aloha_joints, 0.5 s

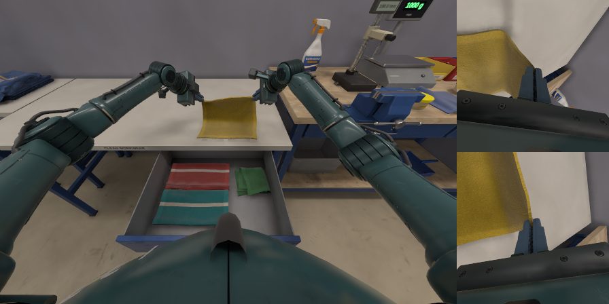R joints 69 17 -45 61 49 -64 112, 730 -116 955, 65 32 -69, 73 -1 68, 4. L joints 78 24 -68 59 71 -52 -67, 730 120 950, 63 -37 -68, 73 -1 68, 2. Torso joints 327. Base. Head 0 46. Camera 110 0 1256, 70 0 -72, 0 -100 0
[1.370, 0.421, -1.193, 1.035, 1.241, -0.901, -1.169, 0.02, 1.202, 0.294, -0.787, 1.064, 0.857, -1.112, 1.957, 0.03, 0.327, 0.000, 0.000, 0.000, 0.001, 0.798]

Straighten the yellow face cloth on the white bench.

[1.302, 0.523, -1.204, 1.241, 1.184, -0.900, -1.050, 0.00, 1.092, 0.373, -0.783, 1.277, 0.825, -1.154, 2.057, 0.06, 0.327, 0.000, 0.000, 0.000, -0.001, 0.798]
